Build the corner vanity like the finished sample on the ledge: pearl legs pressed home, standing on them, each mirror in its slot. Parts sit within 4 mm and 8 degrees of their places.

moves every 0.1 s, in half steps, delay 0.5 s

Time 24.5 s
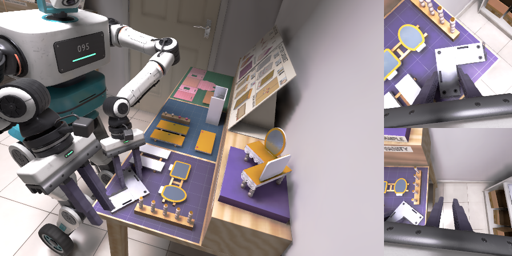C536 R469616314544588485463502407026e373588310 L471662374522594474423500436053e487572455

L500502500
hold
hold
hold
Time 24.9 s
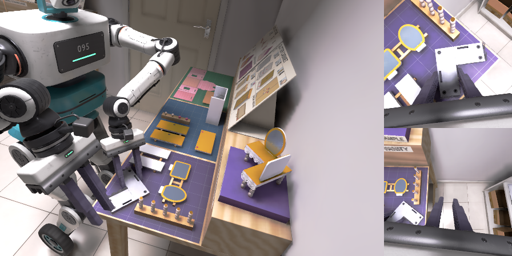C536 R469616314544588485463502407026e373588310 L471662374522594473423500436053e487572455

R508514517500500502500 L500476500
R519528538501498504500 L504452501500498500500e503464510
R527542557501498504500 L526440517500492500500
R533550568501498504500 L548440532500488500500
R536554574501496506500 L568452546500482500500
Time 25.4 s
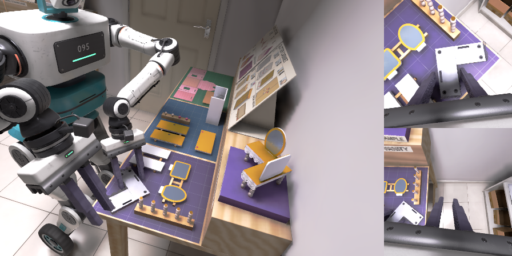C536 R469616314544588485463502407026e373588310 L471662374522594474424500436067e487573455

R536556574501496506500 L579466552500480500500
R533554572501498506500 L582476556500478500500
R531550569501498506500 L584478558502478500500
R525540555 L584478558502478500500
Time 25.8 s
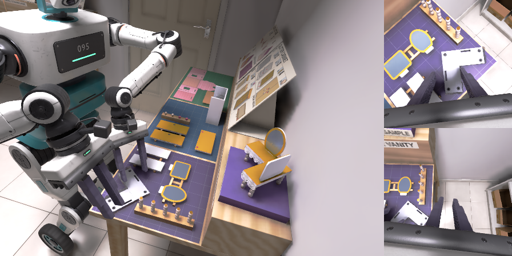C536 R473622321542589485464502407026e378591310 L473653375523594475425500434067e488567457

R519530540500498502500 L584478556500478500500
R511514521 L582478556500478500500
R503504506 L579480552502478500500e506488544
L564484542502482500500e502488532
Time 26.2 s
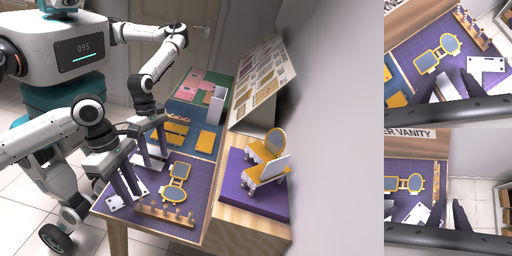C536 R481635339538592487466500406026e391599315 L492644388527594478437500422067e493562471

L544488531500488500500
L524494517500494498500
hold
hold
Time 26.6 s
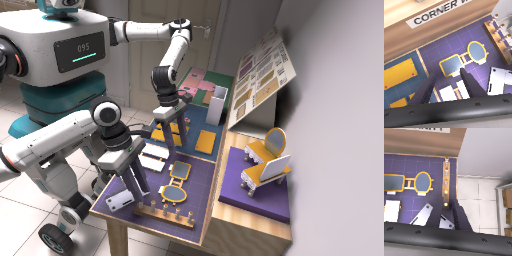C536 R484640346537592487467499405026e399603318 L510639401530594483451500413067e496560484

hold
R501518504
R499536508
R499546506
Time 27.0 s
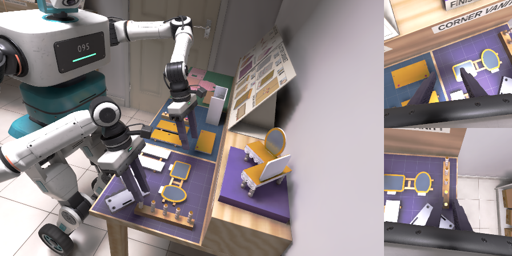C536 R484640346537592487467500405026e399603318 L518638406531594486458500409067e497558489

R500546502
R500540500
R500528500
R500516500
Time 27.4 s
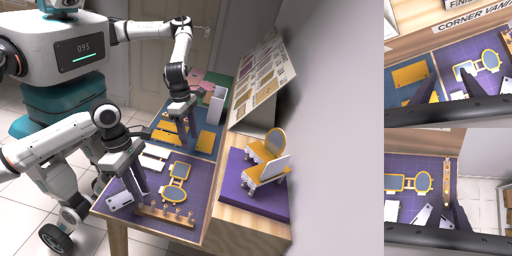C536 R484643347537592487467500405026e398603319 L518638406532594486458500409067e497558489

hold
hold
R500500500500500500474
hold
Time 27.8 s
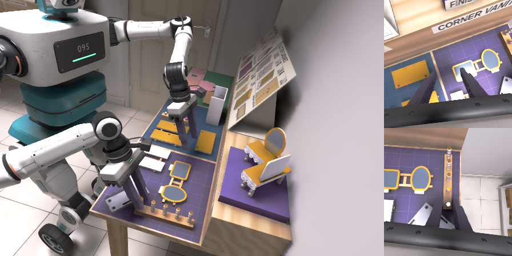C536 R484652347537592487467500405026e397607319 L518638406532594486458500409067e497558489

hold
hold
hold
hold
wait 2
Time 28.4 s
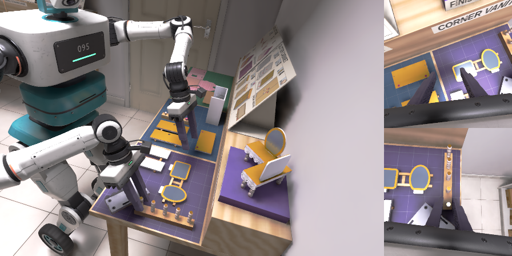C536 R484653347537592487467500405026e396608320 L518638406532594486458500409067e497558489

R500478500e503486494
R498456502
R492446517500494500500 L500498500
R484450534500490500500
R475472554500484500500
R470496566500480502500
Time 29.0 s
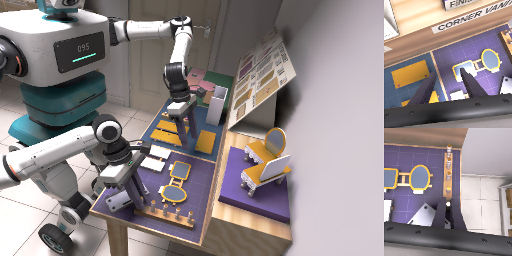C536 R484653347537592487467500405011e396608320 L518638406532594486458500409067e497558489

R473510560500482502500
R481510543502488500500
R489506522502494500500
hold
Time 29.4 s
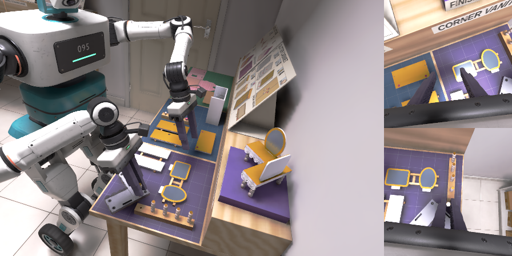C536 R482643351538592488471500404011e398604318 L518637406532594486458500409067e497558489

hold
R500500500
R504502499
R522508499
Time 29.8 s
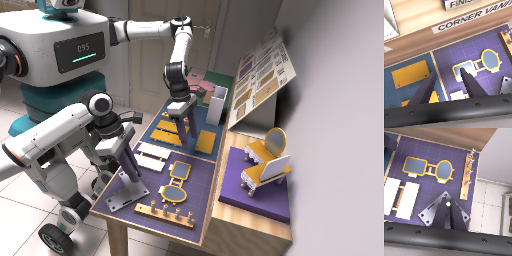C536 R477644364539592494484500401011e399605319 L518637406532594486458500409067e497558489

R540516499
R540524499
R530530500
R516532502
R506530499
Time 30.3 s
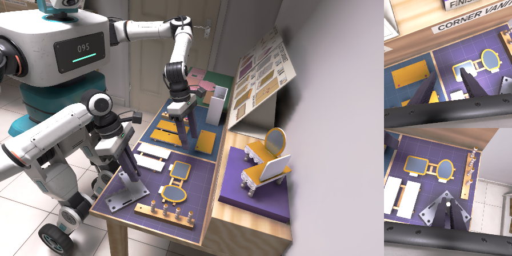C536 R477644364539592494484500401011e399606319 L518637406532594486458500409067e497558489

R500524500
R500516500
R500508500
hold
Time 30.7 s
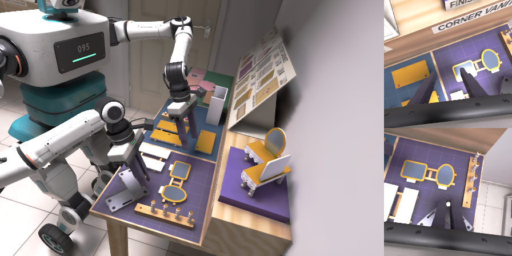C536 R484649364538592494484500401011e403608322 L518637406532594486458500409067e497558489

hold
hold
R500510500
R500518500
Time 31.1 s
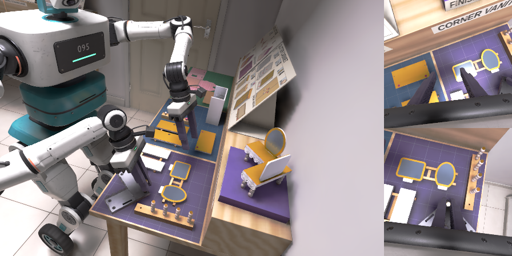C536 R485654364539592494484500401011e402610323 L518637406532594486458500409067e497558489

R500520500
R498528500
R498528500
hold
R498518500
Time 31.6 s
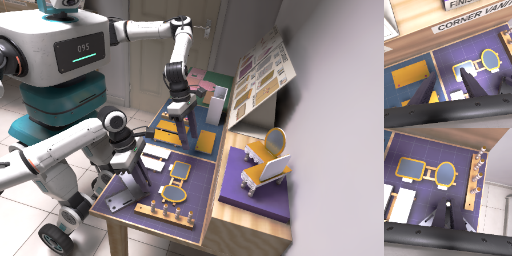C536 R485655364539592494484500401011e402610323 L518637406532594486458500409067e497558489

R498508500
R498498500
R498490500
R502488500
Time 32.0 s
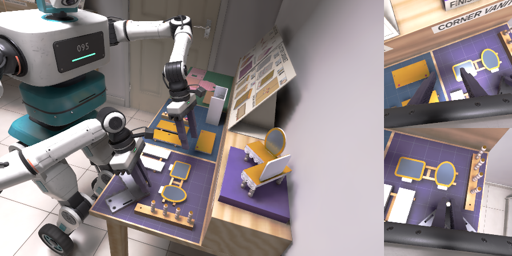C536 R485655364540592494484500401011e401610323 L518637406532594486458500409067e497558489

hold
hold
hold
R500506500
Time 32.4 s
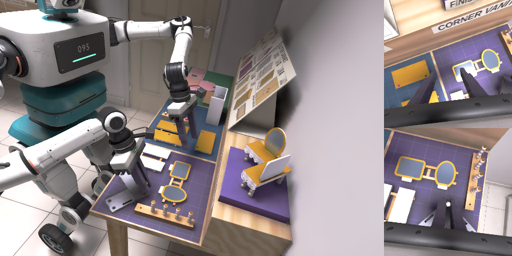C536 R485655364539592494484500401011e401610323 L518638406532594486458500409067e497558489

R500512500500500500510
R498510500500500500507
hold
hold
hold
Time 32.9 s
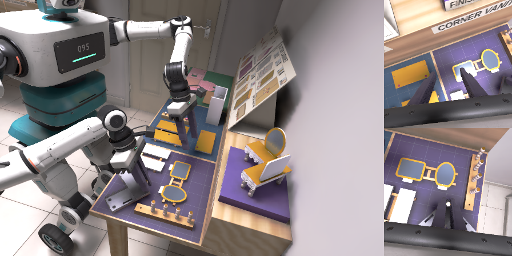C536 R485654364539592494484500401011e402610323 L518637406532594486458500409067e497558489

hold
hold
hold
R502474500
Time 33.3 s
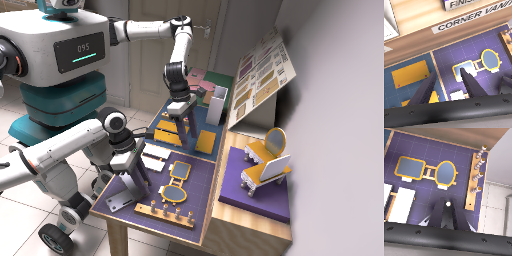C536 R485656364539592494484500401020e401610323 L518637406532594486458500409067e497558489

R502446498
R506428487500504500500
R514428468500508502500
R527454442500514502500
R535484423500520500508
R531502429500520500500
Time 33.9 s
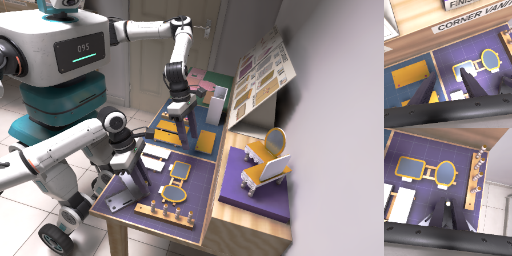C536 R485654364539592494484500401018e402610323 L518637406532594486458500409067e497558489

R522506449500514500500
R511504472
R505502489498502498500
hold
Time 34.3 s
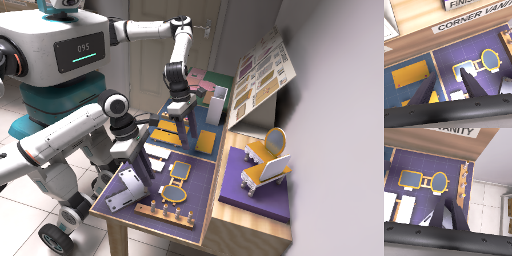C536 R489640357538592492478500402018e406603321 L518637406532594486458500409067e497558489

R500500502
hold
hold
R500518500
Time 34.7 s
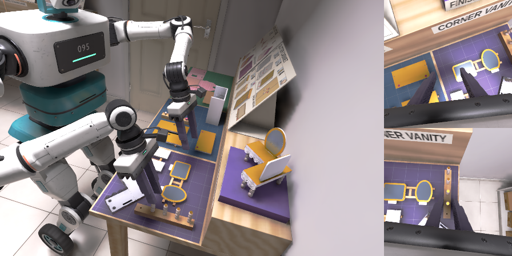C536 R493640345536592488468501405026e406602321 L518637406532594486458500409067e497558489

R500536500
R498546500
R500546500
R500540500
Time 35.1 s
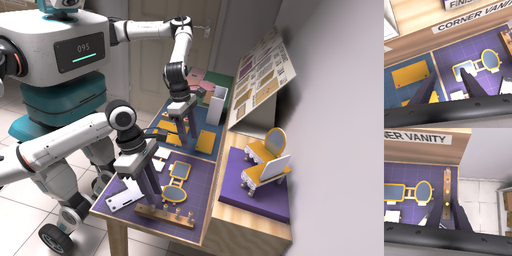C536 R494640345537592487468500405026e406602321 L518637406532594486458500409067e497558489

R500528500
R498516500
hold
R500500500
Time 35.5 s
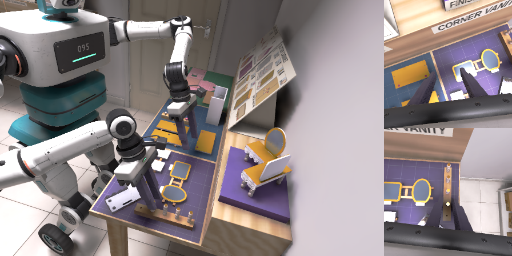C536 R494648345537592487468500405026e404605321 L518637406532594486458500409067e497558489

R500500500500500500474
hold
hold
hold
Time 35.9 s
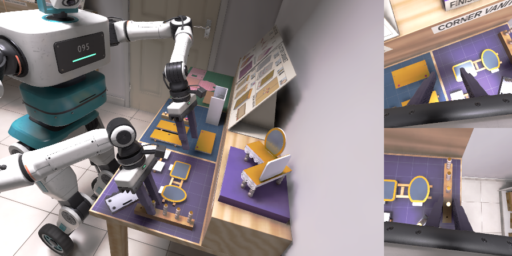C536 R494653345537592487468500405026e403607322 L518637406532594486458500409067e497558489

hold
hold
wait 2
R500474500
R496450501
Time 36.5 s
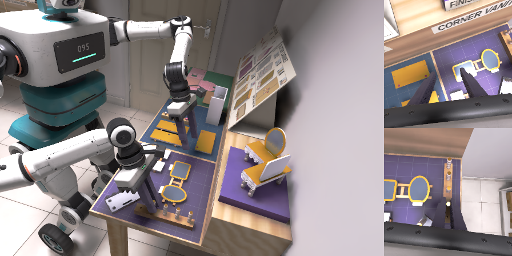C536 R494653345537592487468500405011e403607322 L518637406532594486458500409067e497558489

R474444501500494500500
R446454505500488500500
R424478506500484500500
R414500505500482502500
R426510505502484502500
R446510505502488502500
